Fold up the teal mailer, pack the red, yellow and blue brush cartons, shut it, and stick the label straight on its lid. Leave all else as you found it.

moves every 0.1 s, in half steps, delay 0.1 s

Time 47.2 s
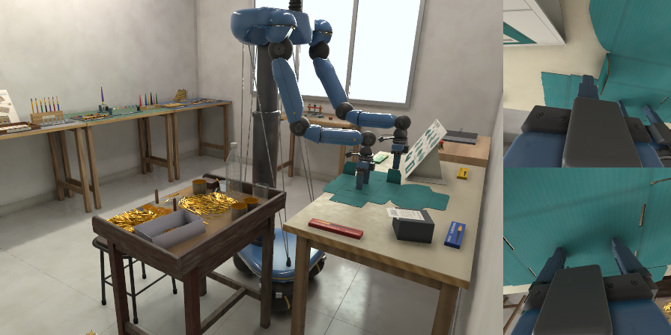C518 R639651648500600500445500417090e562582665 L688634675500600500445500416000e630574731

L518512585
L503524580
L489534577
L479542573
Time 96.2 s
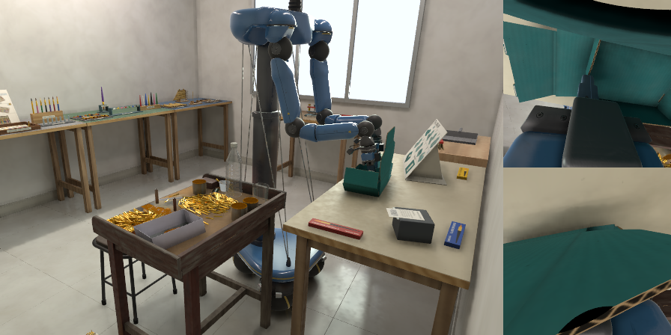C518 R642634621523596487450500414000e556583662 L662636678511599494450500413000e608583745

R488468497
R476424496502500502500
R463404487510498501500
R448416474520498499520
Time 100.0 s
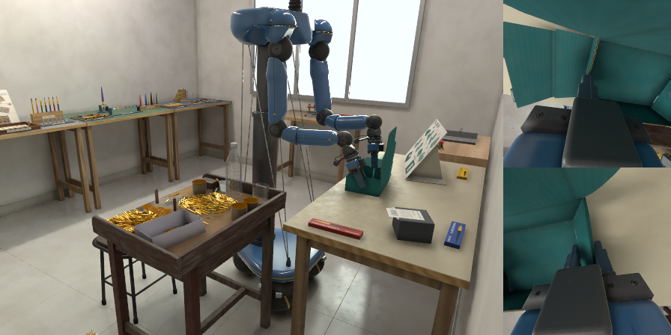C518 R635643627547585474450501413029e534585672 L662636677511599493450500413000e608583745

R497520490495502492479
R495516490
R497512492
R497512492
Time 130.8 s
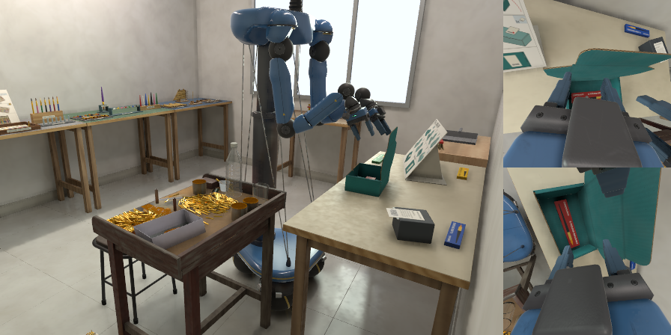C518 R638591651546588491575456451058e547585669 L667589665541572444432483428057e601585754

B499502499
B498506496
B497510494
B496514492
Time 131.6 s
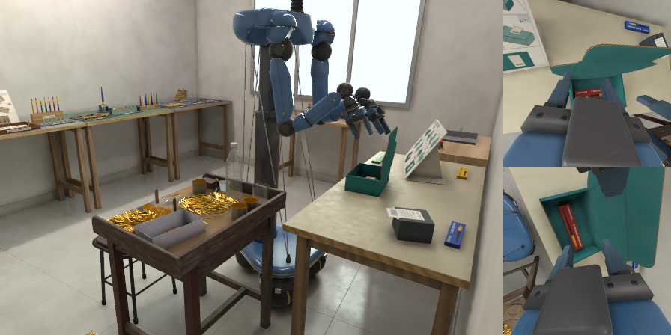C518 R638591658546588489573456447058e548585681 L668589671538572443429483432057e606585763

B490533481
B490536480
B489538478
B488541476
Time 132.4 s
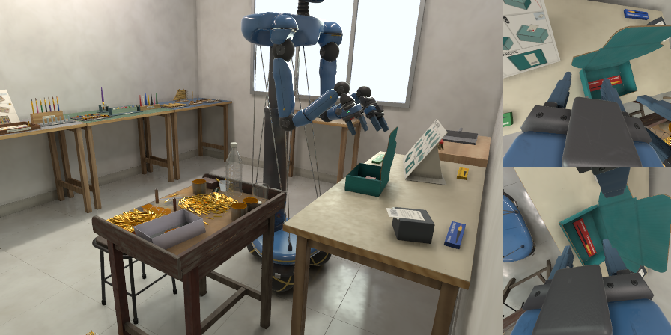C518 R640590681544588482564456438058e554585717 L671589690530572438420483443057e624585790

B485551471
B485552470
B485552469
B485553469
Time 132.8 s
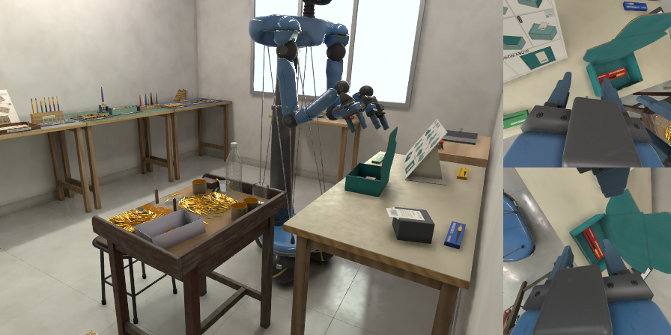C518 R643590696542588478558456432058e561585739 L675589702524572435415483450057e637585805

B484553469
B484553470
B485552470
B485551471
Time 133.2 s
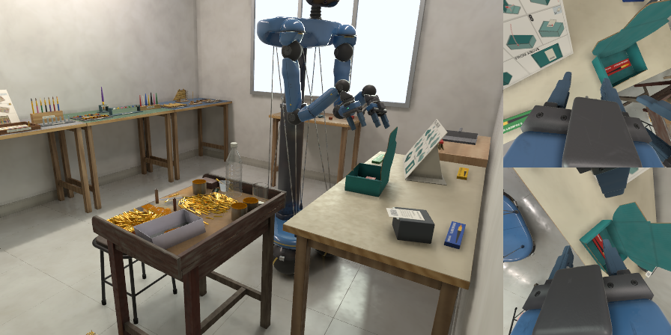C518 R648590710539588474552456427058e570585761 L680589713518572433411483459057e652585820

B486550471
B486548472
B486547473
B486545474
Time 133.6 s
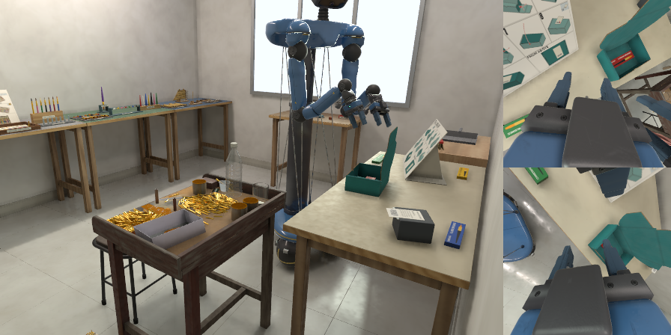C518 R653591723537588471545456422058e580585781 L686589723512572432407483466057e667585832

B488542475
B489539477
B489536479
B489534481
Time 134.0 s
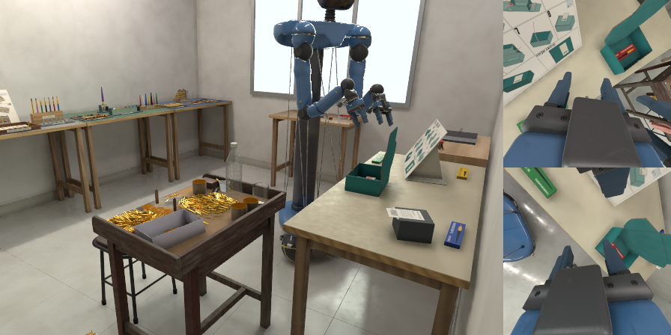C518 R659590733535588468539456419058e590585796 L691589731507572431405483473057e680585841

B491530483
B492527484
B493523486
B494519489
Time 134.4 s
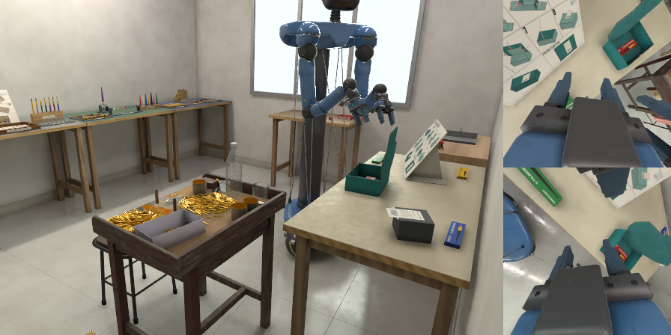C518 R663590740533588467535456418058e597585806 L695589736503572431404483478057e689585847

B495515492
B496511493
B498507495
B499503498
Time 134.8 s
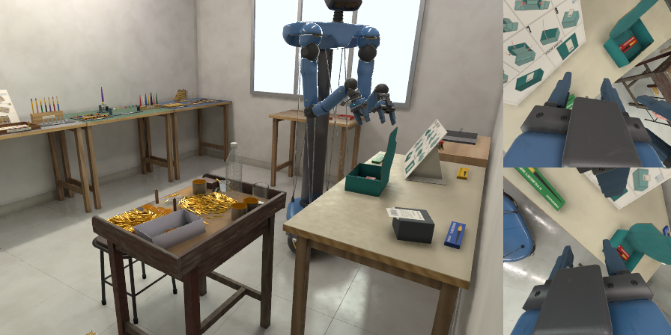C518 R664590743532588466533456417058e600585810 L697589738502572431403483480057e693585849

B499504499
B498509496
B497518491
B496526487
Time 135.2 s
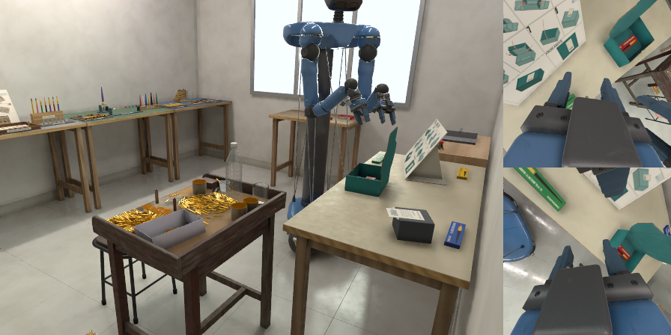C518 R665591744532588466532456416058e603585813 L697589739501573431403484481057e697585850

B495533484
B494539481
B493544478
B493547476
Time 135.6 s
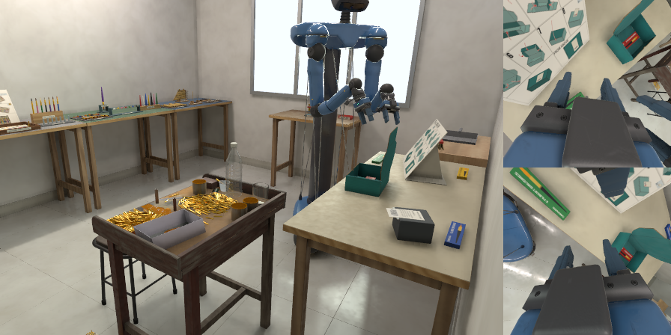C518 R674590751530588464527456415058e615585823 L706589744497572431402483487057e711585855

B493549475
B492551474
B492552474
B492551475
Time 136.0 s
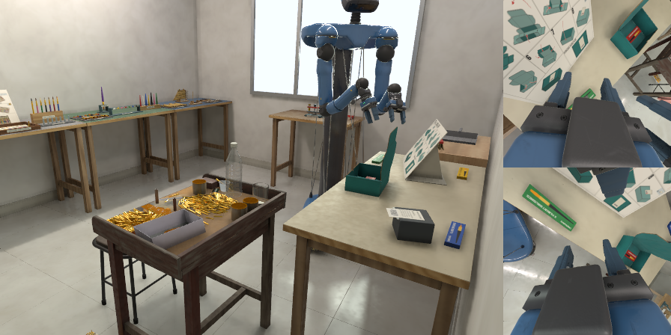C518 R686591760527588462521456413058e633585836 L717589750491572432402483495057e731585860

B493549476
B493545477
B494540479
B495535482
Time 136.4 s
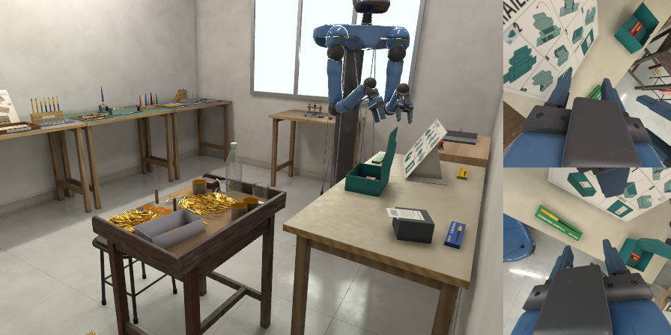C518 R697590766524588460514456412058e649585846 L728589755486572432401483502057e749585863

B496529486
B496522489
B497514493
hold
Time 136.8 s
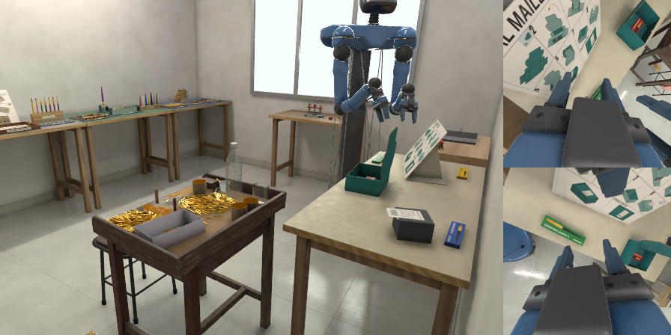C518 R703590769522588459511456411058e658585851 L734589757484572433402483505057e758585864

hold
hold
hold
hold
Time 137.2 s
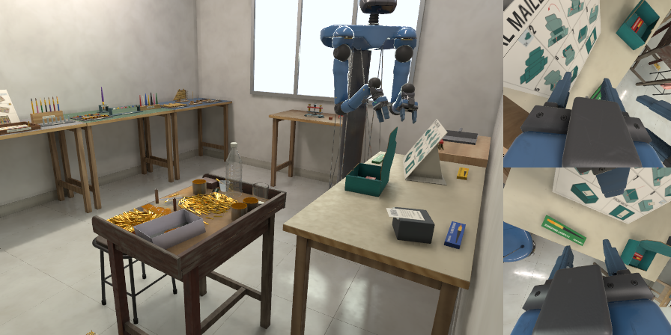C518 R702591769523588459511456411058e658585851 L732589756484572433402484505057e758585864

hold
hold
hold
hold
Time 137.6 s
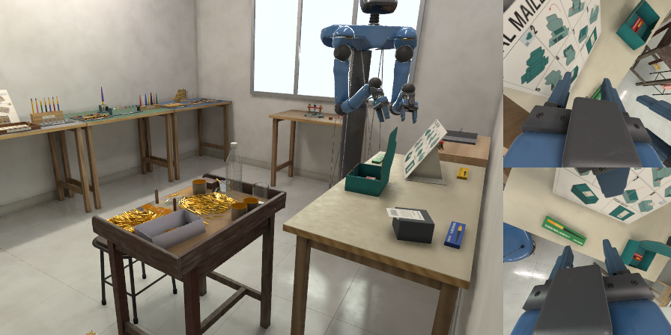C518 R703590769523588459511456411058e658585851 L733589757484572433402483505057e758585864

hold
hold
R502506500e500506500 L502506500e500506500
R502518500e500518500 L502518500e500518500
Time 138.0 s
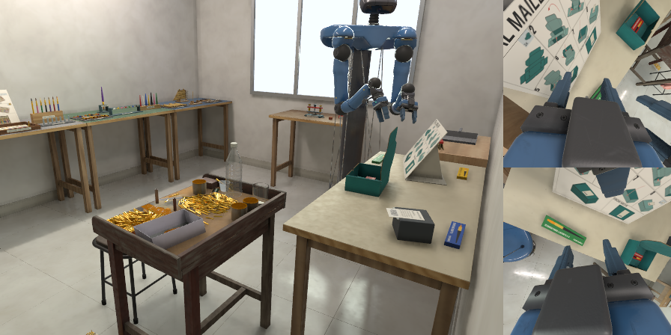C518 R703591769523588459511456411058e658585851 L733590756484572433402483505057e758585864

R500532502e500532500 L500532500e500532500
R498544500e498540504 L498544500e500540502
R498550500e498542506 L498552500e502542506
R500546500e498540502 L500546500e502540504
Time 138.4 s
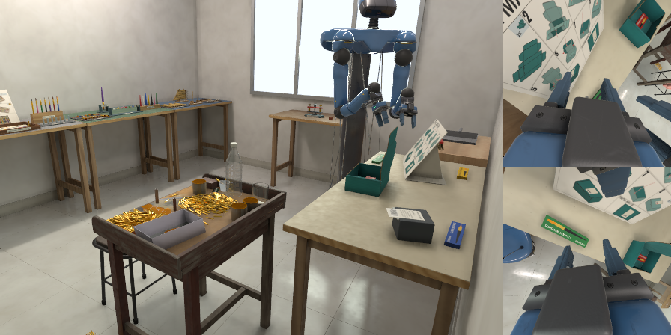C518 R703600769523588459511456411058e657593852 L733599756484572433402483505057e758593865

R502538500e500540500 L502538502e500540500
R502538500e500540500 L502538502e500540500
R500538500e500540500 L500538500e500540500
R498538500e500540500 L498538500e500540498
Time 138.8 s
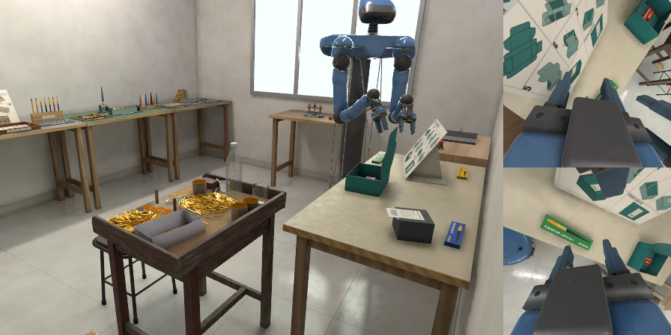C518 R703610769523588459511456411058e657602852 L733608756484572433402483505057e758602865

R498538500e500540500 L498540500e500540500
R500538500e500540500 L500538500e500540500
R500530502e502540496 L502530500e498540496
R500516502e505530492 L500516500e498530494
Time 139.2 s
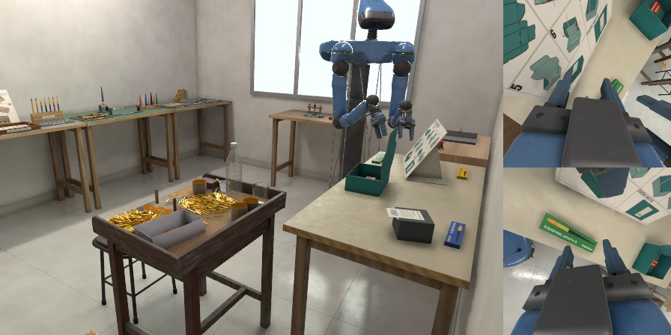C518 R703618769523588459511456411058e657611851 L733616756484572433402483505057e758611865

hold
L500498500
R500500500
hold
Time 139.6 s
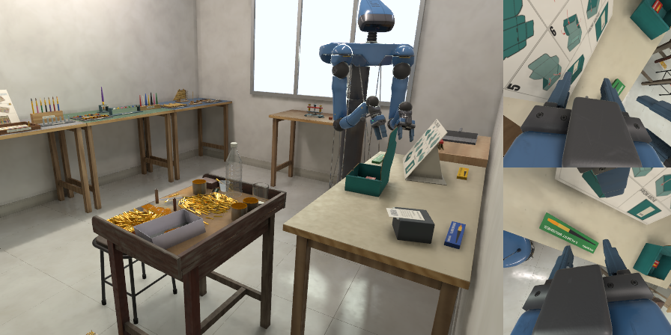C518 R703618769523588459511456411058e658612851 L733617756484572433402483505057e758613864

hold
L501478480496504500500
L504444448488510499500
L507422430484512501500
L511414429484512501500
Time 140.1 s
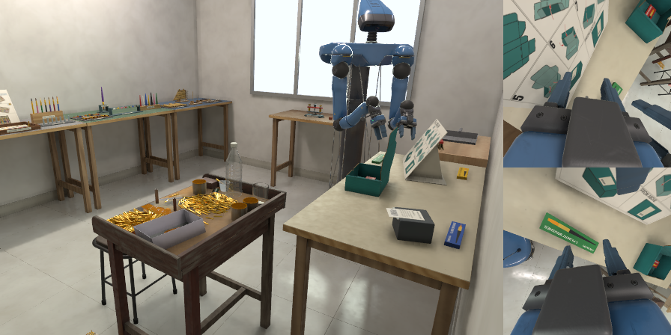C518 R703618769523588459511456411058e658612851 L733609749481568430402484511057e757611854

L519412431484510499500
L524410436484508501500
L532412438486504501500
L542418437488502501500
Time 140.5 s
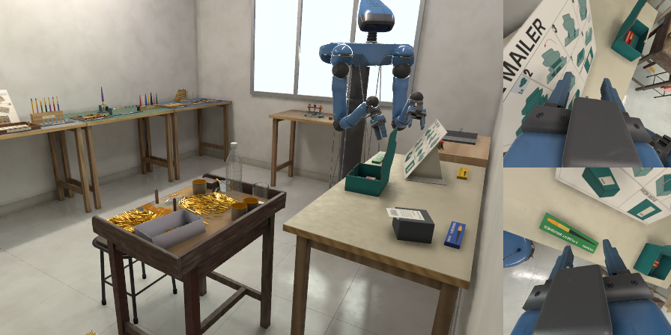C518 R703618769523588459511456411058e658612851 L738589734475560424403485520057e757606837

L554430436490500499500
L570446437
L582468437502500496500
L588492438507500492500
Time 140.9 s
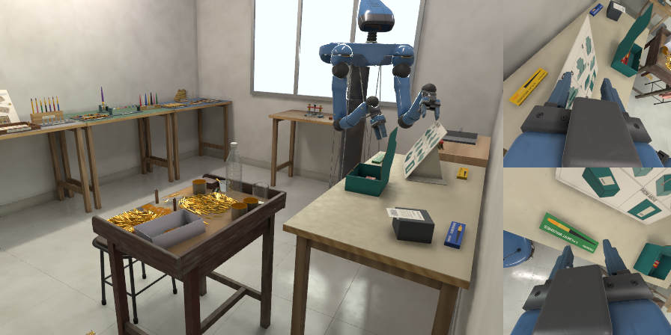C518 R703618769523588459511456411058e658612851 L751575720476556421403487521057e764598821

L590520444511504489500
L587544454513508487500
L581564463515512485500
L572580475517512485500
